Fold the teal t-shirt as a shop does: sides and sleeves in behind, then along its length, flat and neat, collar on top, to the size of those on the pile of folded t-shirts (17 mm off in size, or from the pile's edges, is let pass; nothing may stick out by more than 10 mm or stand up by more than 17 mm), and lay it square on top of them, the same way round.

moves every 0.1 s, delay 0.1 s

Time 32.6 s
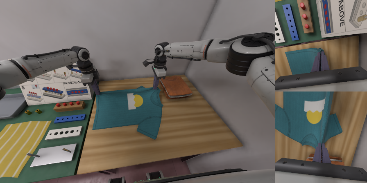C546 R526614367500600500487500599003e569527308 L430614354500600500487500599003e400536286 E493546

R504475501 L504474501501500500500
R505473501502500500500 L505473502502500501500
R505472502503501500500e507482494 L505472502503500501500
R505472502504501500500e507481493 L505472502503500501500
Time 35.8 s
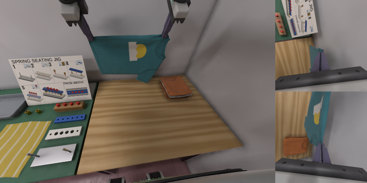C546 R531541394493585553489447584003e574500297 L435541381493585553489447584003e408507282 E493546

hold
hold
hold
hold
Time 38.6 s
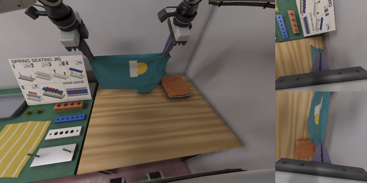C546 R532560373494589546489454588003e590500290 L436559360494589546489453588003e391511273 E493546

R502515482498500499500 L501515482498500500500
R501515482498500500500 L500516482498500499500
R501516482498500500500e507500495 L500516482498500499500
R501516482498500500500 L501516482498500500500
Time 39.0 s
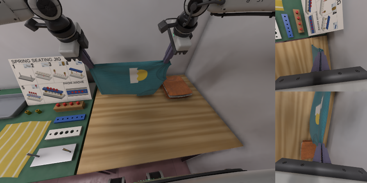C546 R533566365494590543489456589003e594501288 L437566352495590544489456589003e386514270 E493546

R501516482498500500500 L501517482498500500500
R501517482 L501517482498500500500
R501518481498500499500 L500517481498500500500
R501517481 L500518481498500500500
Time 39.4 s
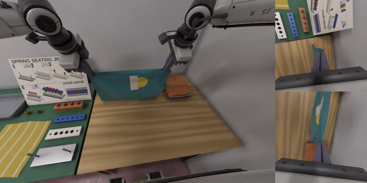C546 R533574357495591541488458590003e597502286 L437574344495591542489458590003e383516268 E493546

R501517481498500500500 L501518481498500500500e494503495
R501518481498500500500 L501517482498500500500e494502495
R501518481498500500500 L501517482498500500500
R501518481498500500500 L501518481498500500500
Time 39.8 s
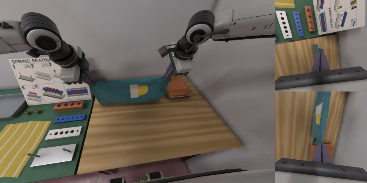C546 R533582349495592539488461591003e600504285 L437582336495592539489460591003e380518266 E493546

R501518482498500500500e508513501 L501518481497500500500
R501517482498500500500e507514502 L501518481
R502518481497500499500 L501518481498500499500
R502517481 L501517481498500499500
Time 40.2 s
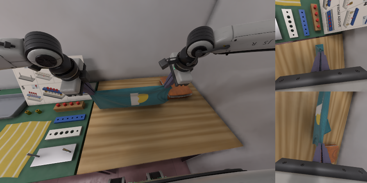C546 R534590340495593536488464592003e603508285 L438590327495593536489463592003e377521263 E493546

R501517481498500500500 L501517481497500500500
R501517482497500500500 L501516483
R501511489 L500510490498500500500
L500504496
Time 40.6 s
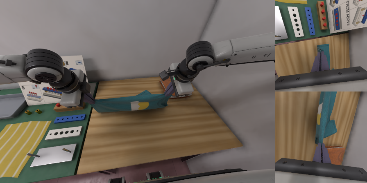C546 R534596333496594533488466593003e604510285 L438596320496594534489466593003e375524263 E493546

hold
hold
hold
hold
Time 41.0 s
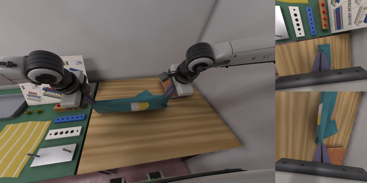C546 R534596333496594533488467593003e604510285 L438596320496594533489467594003e375524263 E493546

hold
hold
hold
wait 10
R500507492e502506501 L500507492
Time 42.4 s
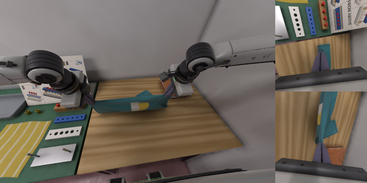C546 R534596333496594533488467593003e604510285 L438596320496594533489467594003e375524263 E493546

R501515485499500500500e505513502 L500515485499500500500
R502517482498500500500e504514502 L501518482498500500500
R501517482497500500500 L501517482497500500500
R501517483 L501517482
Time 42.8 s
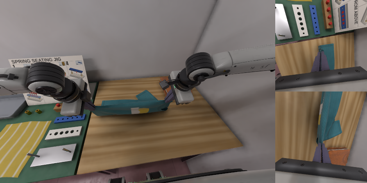C546 R535603326496595531488469594003e606515286 L439603313496595531489469594003e374527262 E493546

R501517483498500499500 L501516483498500499500e499503498
R502516483498500499500 L501516483498500499500
R502516483498500500500e504511501 L501516484498500500500
R501516483497500500500e505516502 L502516483497500500500
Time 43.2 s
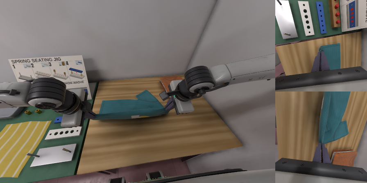C546 R536610319496596528488471595003e607518287 L439610306497596529488471595003e373529261 E493546

R501515485 L502515484
R502515485498500500500 L501515485498500500500
R502515485498500500500 L501515485498500500500
R502514486 L502514486498500500500
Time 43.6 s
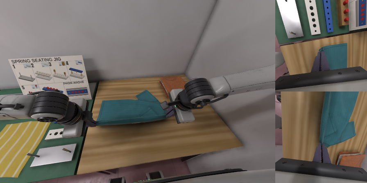C546 R536617312496597526488474596003e608523288 L440617299497597526488474596003e373532261 E493546

R502514486498500499500e500512503 L501514486498500500500
R502513486e504518501 L501513486498500500500
R502513488498500500500e503514500 L502513487498500500500
R502512488 L502512488
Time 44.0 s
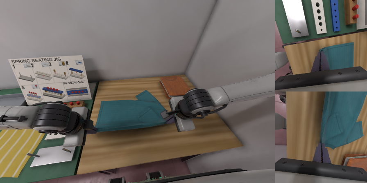C546 R537623306497597523488477596003e609529288 L441623293497597523488476596003e373535262 E493546

R501511489499500500500 L501512489498500499500
R501511489499500500500 L501511489
R501511490498500500500 L501510490
R501510490 L501510491499500500500
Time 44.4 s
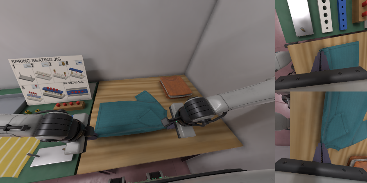C546 R538628301497598522488478597003e609532289 L442628288498598522488478597003e373539262 E493546

R501509491499500499500e500509502 L501509491
R501505494e500508501 L501505495499500500500
hold
L500500500
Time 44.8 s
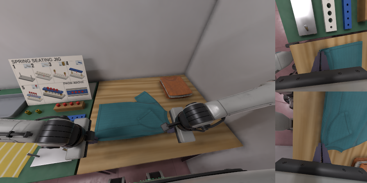C546 R538630299498598521488479597003e609535289 L442630286498598521488479597003e373540262 E493546

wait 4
R500500499500500500511 L500500499500500500511
R501501498500500500523 L500500498500500500523
R501501497 L500501497
R500500497 L500500497
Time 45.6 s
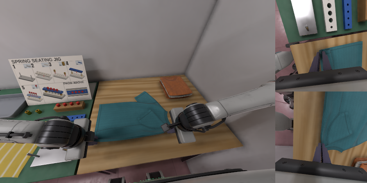C546 R538630298498598521488479597008e609535289 L442630285498598521488479597026e373540262 E493546

L500500498
hold
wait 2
R500493499498500500500 L500494499498500500500
R501486499496500500500 L500488499497500500500
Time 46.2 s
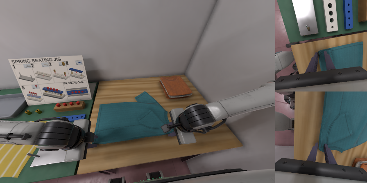C546 R538630298498598520488480597026e609535289 L442630285498598520488480597026e373540262 E493546

R501482499495500500500 L500485499496500500500
R500480501495500499503 L500484499496500499500
R499478506494500499500 L500482502495500499500
R498476512493500499505 L499481505495500500503
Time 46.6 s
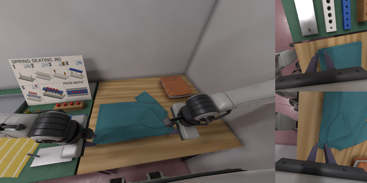C546 R538622298498599513487487598026e610529287 L442623284499599515488485598026e372535260 E493546

R498477520494500499500 L499479511495500500500
R497480526495500499505e492487505 L499479518494500499505e503485502
R496487529496500500500e489490507 L498482522495500499500
R495494529497500500500 L497487525496500500500
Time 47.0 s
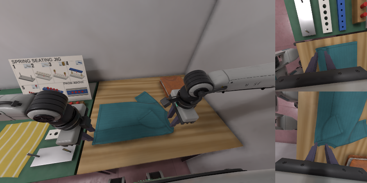C546 R537612307499600504487496599033e607524289 L441614290499600506488494599031e373530261 E493546

R494499529 L496493525497500500500
R493500530500500500504 L497497525499500500504
R491500532500500500500 L497500525499500500500
R490500532 L497500527
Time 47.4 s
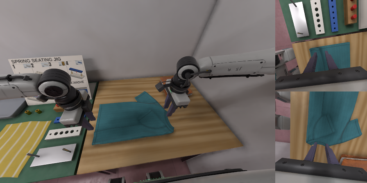C546 R534611321499600502487498599037e601524294 L440611301500600502488498599035e376529265 E493546

R488500532500500500500 L497500528
R486500532499500500500 L497500528500500500500e509498510
R485500533 L496500528e509499510
R484500533500500500503 L497500528500500500503e510501511
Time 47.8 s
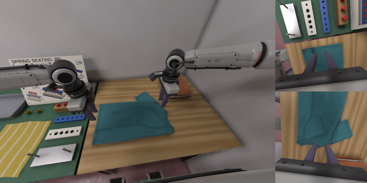C546 R528611335500600500487500599037e591526300 L439611314500600501488499599035e380529269 E493546

R484500531 L497500527e511500511
R484500530 L497500526500500500504
R484500530 L497499526
R484499528 L498500525
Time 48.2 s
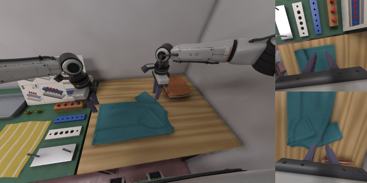C546 R521611348500600499487501599040e579528306 L437611325500600500488500599039e385530274 E493546

R485500525 L498500523
R486500524 L498500520
R488500520 L498500517500500500500
R491500516 L498500515
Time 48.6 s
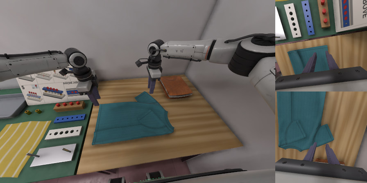C546 R515611359500600499487501599040e567531309 L436611335500600500488500599039e389531278 E493546

R495500510 L499500509
R498500503
hold
hold
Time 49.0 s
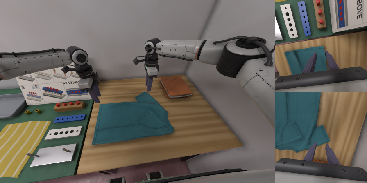C546 R513611363500600500487500599040e564532309 L436611338500600500488500599039e391532279 E493546

R499503502 L500503500
R498506504500500500497 L500506501500500500496
R496510506 L500510501
R495512507 L499513501500500500493
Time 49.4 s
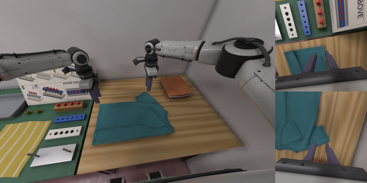C546 R512613364500600500487500599040e562534310 L436613338500600500488500599039e391533280 E493546

R494515508 L499517501e502504502
R494518508500500500496 L500519502500500500497
R496520507 L500520501
R497521506 L499520501
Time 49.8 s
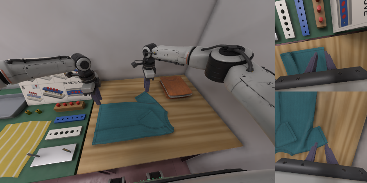C546 R509620367500600499487501599033e556539310 L436621339500600500488500599030e392536281 E493546

R497520504 L499520501
R498520502 L500519500
R500518501 L501517500
R501516501 L500515500
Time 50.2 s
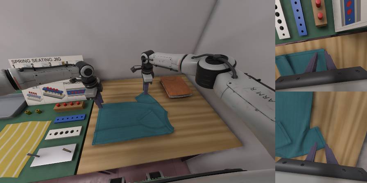C546 R508629368500600499487501599033e552545310 L435629339500600500488500599030e393541281 E493546

R500512500 L500511500
R499508500 L500507500
L500504500
R500502500
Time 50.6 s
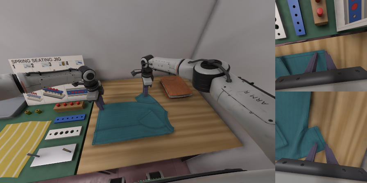C546 R509633369500600500487500599033e551547310 L435633339500600500488500599030e393542282 E493546

hold
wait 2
R500502500500500500495 L500502499500500500496
R500502499500500500490 L500502499500500500491
L500502498
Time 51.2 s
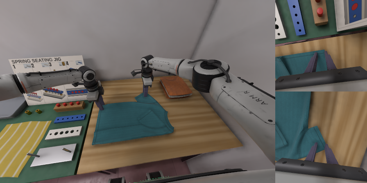C546 R509633369500600500487500599033e551547310 L435633339500600500488500599030e393542282 E493546

R500502499500500500490 L500502498500500500490
R500502500500500499497 L500502498
R500502500500500500493 L500502498500499500494
hold
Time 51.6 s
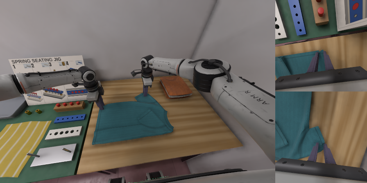C546 R509633369500600500487500599023e552547310 L436633338500600500488500599015e393542281 E493546

R500502499499500500490 L500503498500500500497
L500503497
R500502499500500500495 L500502497500500500496
L500502496
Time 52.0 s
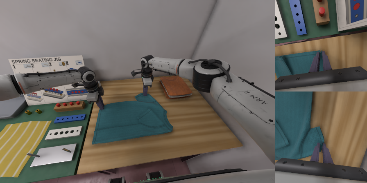C546 R509633368500600500487500599006e552547310 L436633338500600501488499599007e392542281 E493546

R500502500500500500495 L499503496499500500495
hold
R500502499 L499503497
hold
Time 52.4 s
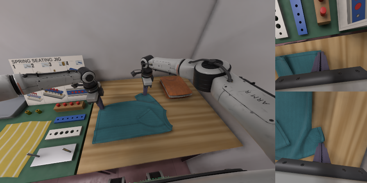C546 R509633368500600500487500599002e552546310 L436633337500600501488499599003e392542281 E493546

hold
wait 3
R500498499 L500501498500500500500
R501494498 L500500498
R501490498501500500500 L499498499
